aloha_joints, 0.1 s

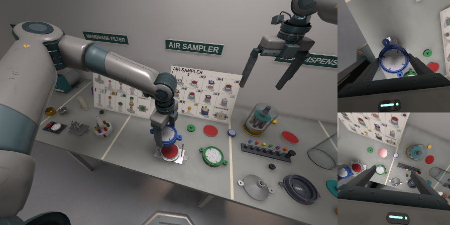R joints 114 47 -100 97 -73 96 -131, 605 -302 368, 0 0 -100, 0 -100 0, 128. L joints 102 23 -109 122 91 -72 164, 470 56 168, 0 0 -100, 92 -39 0, 103. Torso joints 746. Base. Camera 136 7 671, 68 7 -73, 11 -99 0
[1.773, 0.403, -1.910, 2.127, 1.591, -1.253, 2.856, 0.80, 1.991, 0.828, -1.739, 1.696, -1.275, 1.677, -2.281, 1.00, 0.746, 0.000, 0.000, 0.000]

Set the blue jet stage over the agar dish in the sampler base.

[1.766, 0.385, -1.911, 2.126, 1.584, -1.251, 2.866, 0.70, 1.990, 0.829, -1.739, 1.696, -1.275, 1.677, -2.282, 1.00, 0.746, 0.000, 0.000, 0.000]
